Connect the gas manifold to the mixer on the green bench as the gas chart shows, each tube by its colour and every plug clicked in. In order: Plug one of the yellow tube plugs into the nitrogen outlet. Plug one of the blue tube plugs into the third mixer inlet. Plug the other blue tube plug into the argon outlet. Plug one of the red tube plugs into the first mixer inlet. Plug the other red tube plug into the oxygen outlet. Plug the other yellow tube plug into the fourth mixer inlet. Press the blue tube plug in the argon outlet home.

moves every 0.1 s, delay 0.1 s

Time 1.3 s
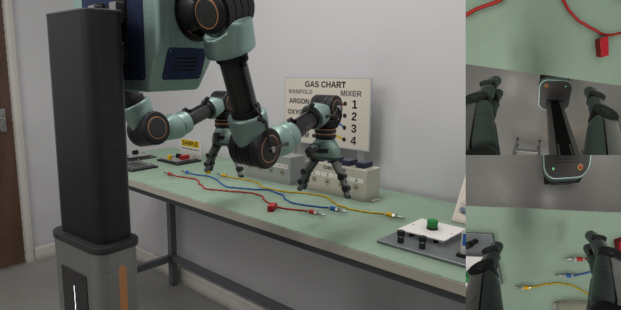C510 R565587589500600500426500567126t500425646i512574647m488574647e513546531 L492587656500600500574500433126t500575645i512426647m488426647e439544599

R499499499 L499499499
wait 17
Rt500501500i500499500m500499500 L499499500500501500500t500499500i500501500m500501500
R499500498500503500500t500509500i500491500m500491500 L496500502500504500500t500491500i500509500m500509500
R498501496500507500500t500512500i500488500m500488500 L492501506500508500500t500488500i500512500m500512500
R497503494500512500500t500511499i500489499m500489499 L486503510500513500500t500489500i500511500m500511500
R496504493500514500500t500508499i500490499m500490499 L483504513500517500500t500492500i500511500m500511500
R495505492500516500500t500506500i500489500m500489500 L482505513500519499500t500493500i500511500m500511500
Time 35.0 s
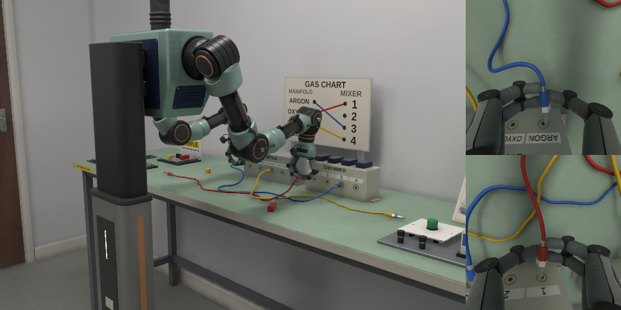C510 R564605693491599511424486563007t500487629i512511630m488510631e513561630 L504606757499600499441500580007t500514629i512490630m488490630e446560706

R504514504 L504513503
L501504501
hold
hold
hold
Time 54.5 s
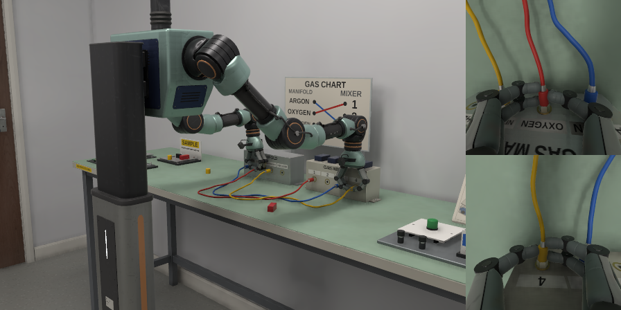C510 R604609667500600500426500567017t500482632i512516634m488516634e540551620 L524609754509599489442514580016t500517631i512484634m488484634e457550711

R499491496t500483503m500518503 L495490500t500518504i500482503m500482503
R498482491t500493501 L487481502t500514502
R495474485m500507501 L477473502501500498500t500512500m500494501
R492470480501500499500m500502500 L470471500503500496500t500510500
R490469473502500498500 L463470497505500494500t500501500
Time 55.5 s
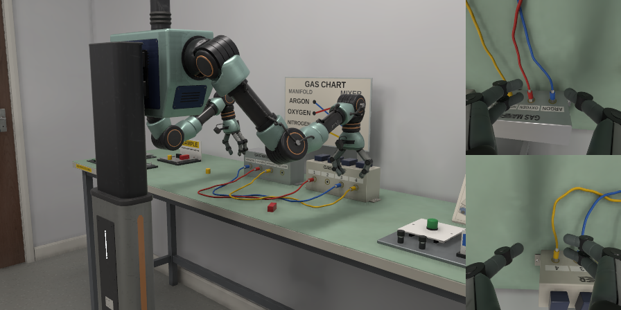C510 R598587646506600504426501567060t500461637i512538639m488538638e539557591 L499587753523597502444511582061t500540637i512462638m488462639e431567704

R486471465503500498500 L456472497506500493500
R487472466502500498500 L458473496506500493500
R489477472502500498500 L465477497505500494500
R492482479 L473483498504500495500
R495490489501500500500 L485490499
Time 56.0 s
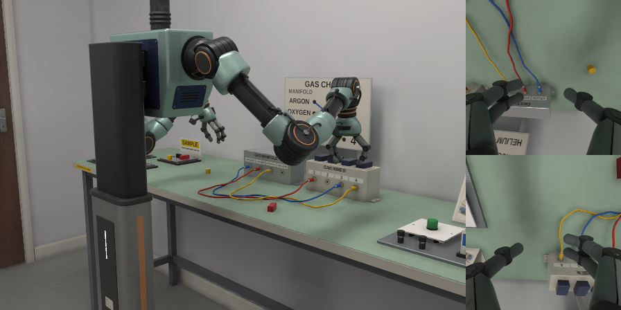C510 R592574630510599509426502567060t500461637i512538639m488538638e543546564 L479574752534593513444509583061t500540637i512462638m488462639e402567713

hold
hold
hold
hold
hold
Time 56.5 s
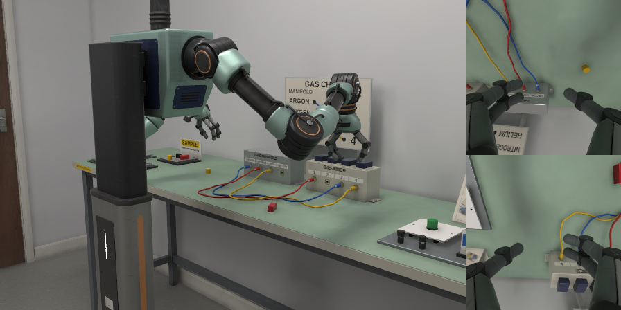C510 R591573628510599509426501567060t500461637i512538639m488538638e544545562 L477572752536592514445509583061t500540637i512462638m488462639e400566714

R498498498 L497499499
hold
R499498499 L498499499
hold
hold
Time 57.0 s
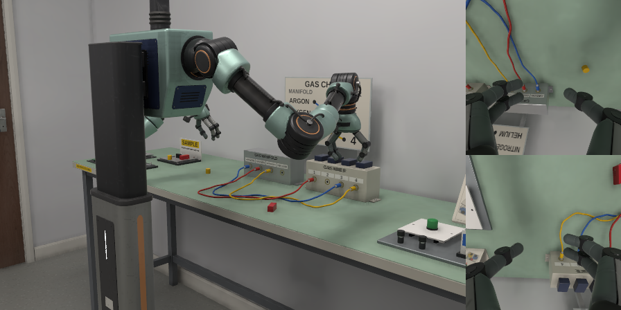C510 R591572628510599509426501567060t500461637i512538639m488538638e544544562 L477572751536592514445509583061t500540637i512462638m488462639e400566714

hold
hold
hold
hold
hold
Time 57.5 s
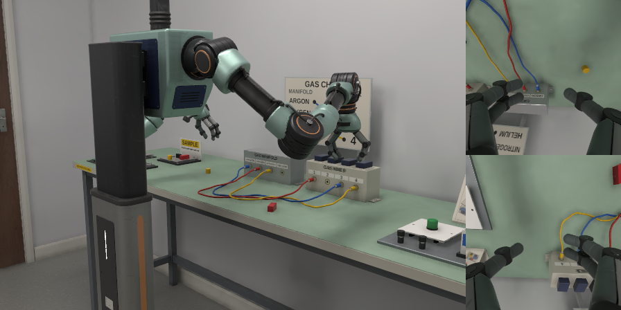C510 R591572628510599509426501567060t500461637i512538639m488538638e544544562 L477572751536592514445509583061t500540637i512462638m488462639e399566714

hold
hold
hold
hold
hold
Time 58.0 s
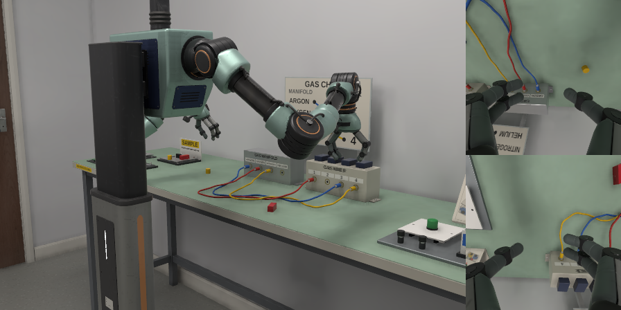C510 R591572628510599509426501567060t500461637i512538639m488538638e544544562 L477572751536592514445509583061t500540637i512462638m488462639e399566714

done
